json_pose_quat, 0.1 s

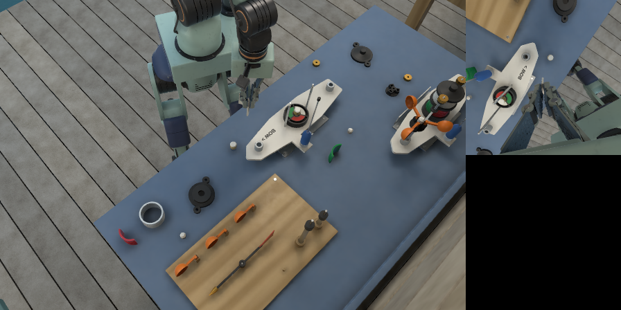R 293 62 179, 1 -1 -100, -33 -94 1, 5. Base. Camera 852 -168 1004, -45 15 -88, 31 95 0
{"arm": {"position": [0.293, 0.062, 0.179], "rotation": [0.006, 0.986, -0.169, 0.007], "gripper": 0.005}, "base": [0.000, 0.000, 0.000]}

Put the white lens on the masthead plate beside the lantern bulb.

{"arm": {"position": [0.281, 0.114, 0.191], "rotation": [0.003, 0.991, -0.132, 0.003], "gripper": 0.000}}
